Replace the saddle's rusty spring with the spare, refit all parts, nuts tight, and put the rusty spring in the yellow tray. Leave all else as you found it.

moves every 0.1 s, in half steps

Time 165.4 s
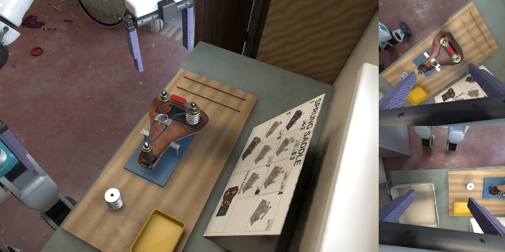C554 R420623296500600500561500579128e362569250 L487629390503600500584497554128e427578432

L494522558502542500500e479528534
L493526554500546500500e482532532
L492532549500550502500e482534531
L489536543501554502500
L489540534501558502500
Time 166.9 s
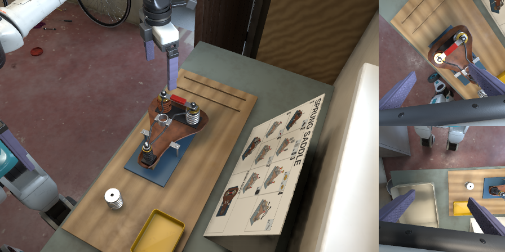C554 R420623296500600500561500579128e362568250 L483656403498600498546499411128e425609445

L502512482502544499500e514518493
L504508484500540498500e509512496
L503508488500532498500e509512496
L504506491502524499500
L502504492502518499500
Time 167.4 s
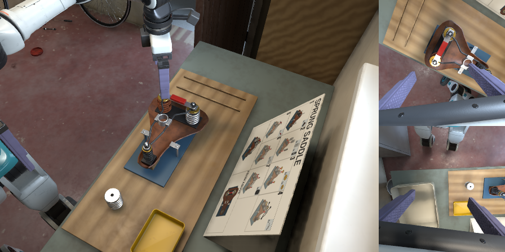C554 R420623296500600500561500579128e362569250 L484658399499600500516500401128e428612444

L501502496500510498500
hold
hold
hold
R491500494 L500494506500502500460
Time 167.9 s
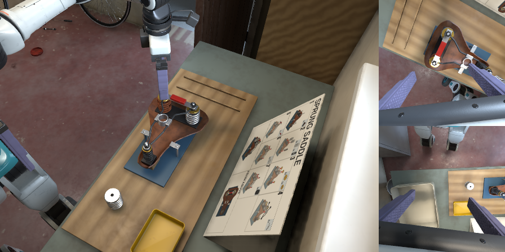C554 R420623296500600500561500579128e362568250 L484658399500600500513500401128e428612444

R479500486 L500494516500504500460
R464500479 L498516526500506500460
R455500472 L499544531500508502500
R452500469 L499564522500506500500
R454500470 L500568510500504500460
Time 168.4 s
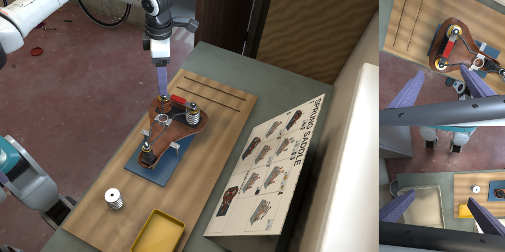C554 R409623289501600500561499579128e354568241 L484668405500600500507500400077e423611446

R461500476 L500554502500504500460
R473500483 L500534500500502500460
R487500493 L500516500500500498477
hold
L500500500500500500500
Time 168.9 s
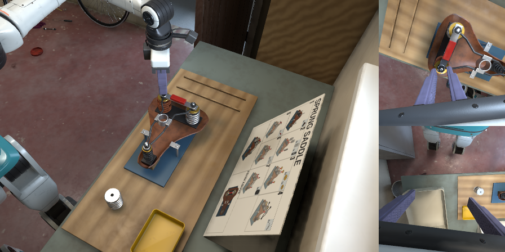C554 R405623286500600500561500579128e349569236 L484674405500600500506500400024e422610447

R500500500
L500500500
L500510500
L500522502
R500500500 L500526502
L500524500
